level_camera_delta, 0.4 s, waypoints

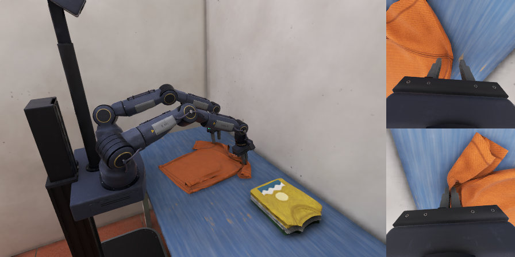R 264 700 1068, 20 97 9, -85 22 -48, 3. L 127 685 1315, 9 99 4, 71 -10 70, 44. Base. Camera 731, -2 42 91, 100 4 0

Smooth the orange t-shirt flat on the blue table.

R500500500500500500497 L501529498499497502500 B500500500
